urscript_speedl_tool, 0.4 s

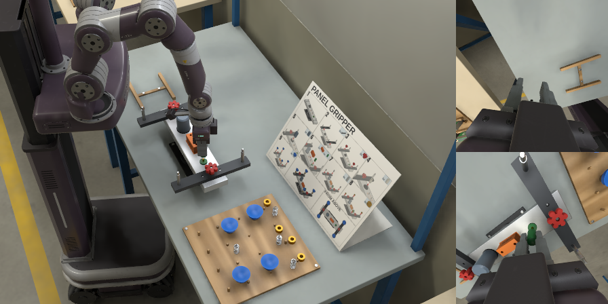R -75 1324 1198, 0 100 -1, 1 -1 -100, 18. L -234 1280 1809, 0 100 -1, -13 -1 -99, 37. Base. Camera 1448, 0 74 67, 100 0 0

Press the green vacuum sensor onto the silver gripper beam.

speedl(in_tool([-0.001, 0.001, 0.004, 0.00, 0.00, 0.00]), a=5) # right
rq_move(255) # right
speedl(in_tool([-0.002, -0.001, 0.000, -0.01, 0.01, -0.02]), a=5) # left
rq_move(155) # left
set_base([0.000, 0.000, 0.000])
